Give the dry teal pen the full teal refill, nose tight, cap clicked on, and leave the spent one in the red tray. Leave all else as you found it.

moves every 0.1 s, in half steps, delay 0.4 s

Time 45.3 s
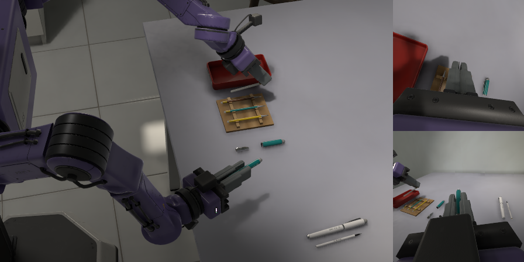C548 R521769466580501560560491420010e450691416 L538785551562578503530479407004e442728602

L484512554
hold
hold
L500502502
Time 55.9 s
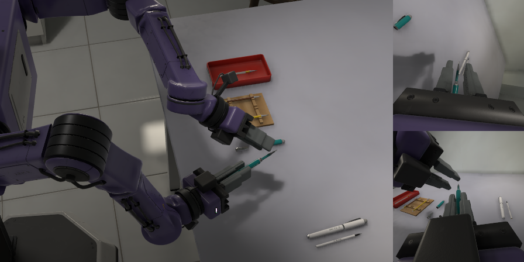C548 R521769466580500560560491420010e449691416 L533766482577563493545438435024e455726562

L471578562544528517500
L471578562544528519500
L471578562544528519500
L471578562544526519500
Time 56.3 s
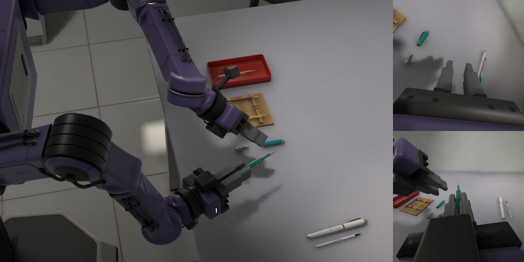C548 R521769466580501560560491420010e449691416 L529776492571570498540457419024e455725568

L472572557540526518500
L476562551536522516500e499506510
L482546538527516511500e499506508
L489528523
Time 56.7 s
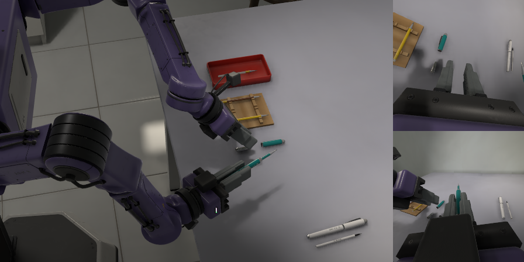C548 R521769466580501560560491420010e449691416 L525787501564576505530481406024e454725572

L493514511508504503500
hold
hold
L500500500
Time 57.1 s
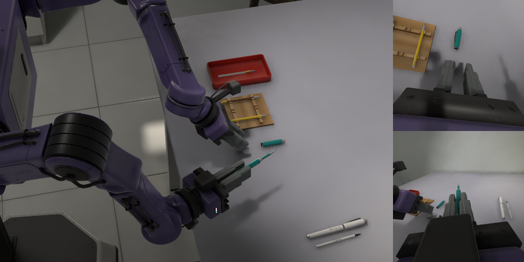C548 R521769466580501560560491420010e449691416 L522795508560579512521498402024e454726573

hold
L502508502
L506524503
L509536507
L513542507
L511534505
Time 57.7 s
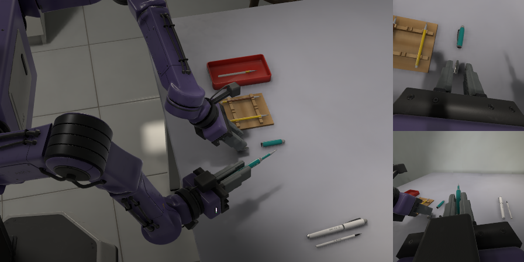C548 R521769466580501560560491420010e450691416 L521796508560579512520500402024e454726573

L506522503
hold
hold
hold
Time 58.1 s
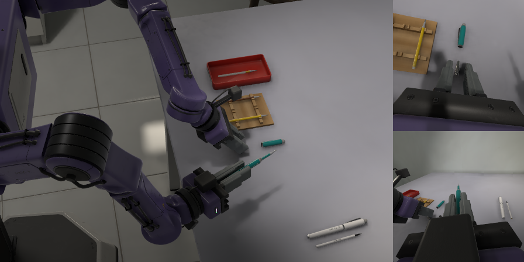C548 R521769466580501560560491420010e449691416 L523801509560579512520500402024e454730572

hold
L500500500500500500476
hold
hold
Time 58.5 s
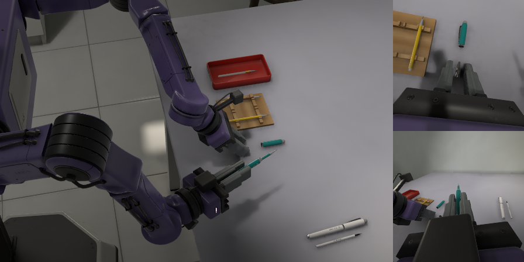C548 R521769466580501560560491420010e450691416 L523803509560579512520500402024e454731572

hold
L502486500
L502460498498498498500
L511438489491494495500
L523426475481488490500
L536428464470480487500
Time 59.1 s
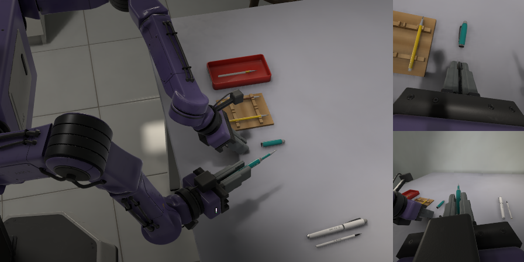C548 R521769466580501560560491420010e450691416 L523803509560579512520500402009e454731572

L545434457466476484500
L551438454462474482500
L551440452462474480500
L551440452462476480500
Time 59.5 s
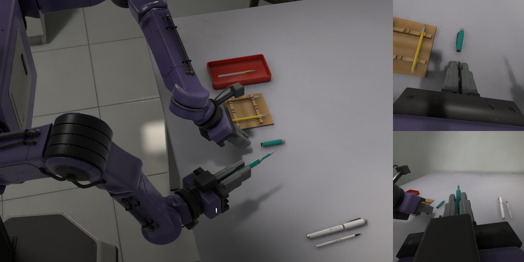C548 R521769466580500560560491420010e450691416 L525795507561578510524494403009e454727572

L551440452461474478500
L553438454461474478500
L553438454461474478500
L551440454462474480500
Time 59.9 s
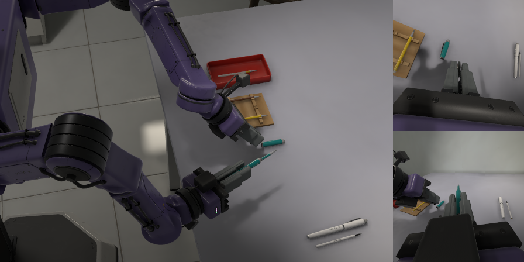C548 R521769466580501560560491420010e450691416 L533785500567574504535474410009e455728569

L547442454462476480500
L531450452468480483500
L505462453476484487500
L486476461
